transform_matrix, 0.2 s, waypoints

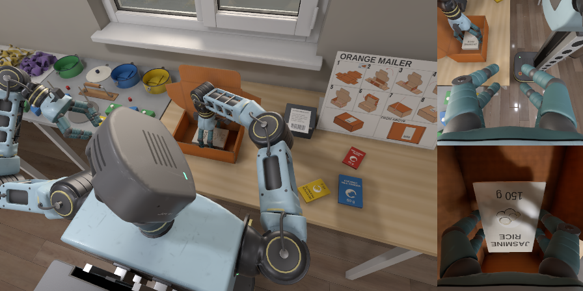R 501 82 38, -1 -1 -100, -100 -3 1, 84, tips 19 -50 131, 19 50 131, -19 50 131, -19 -51 131. L 275 365 270, 0 -71 -71, -100 0 0, 35, tips 18 25 131, 19 -25 130, -19 -26 131, -19 26 131. Base. Camera -52 -188 821, 54 23 -81, 30 -95 -7
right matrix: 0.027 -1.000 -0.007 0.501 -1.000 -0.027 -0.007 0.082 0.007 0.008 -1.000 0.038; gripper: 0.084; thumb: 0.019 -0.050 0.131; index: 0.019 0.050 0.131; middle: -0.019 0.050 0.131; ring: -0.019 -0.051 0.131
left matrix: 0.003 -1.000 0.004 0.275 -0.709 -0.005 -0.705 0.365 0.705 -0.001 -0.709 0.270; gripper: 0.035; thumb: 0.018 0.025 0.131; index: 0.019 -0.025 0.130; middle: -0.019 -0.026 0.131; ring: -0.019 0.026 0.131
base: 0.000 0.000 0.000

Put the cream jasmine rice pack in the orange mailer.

right matrix: 0.027 -1.000 -0.002 0.501 -1.000 -0.027 -0.004 0.083 0.004 0.002 -1.000 0.019; gripper: 0.069; thumb: 0.019 -0.033 0.131; index: 0.019 0.022 0.130; middle: -0.019 0.023 0.130; ring: -0.019 -0.026 0.131
left matrix: 0.003 -1.000 0.004 0.275 -0.709 -0.005 -0.706 0.366 0.706 -0.001 -0.709 0.270; index: 0.019 -0.026 0.131
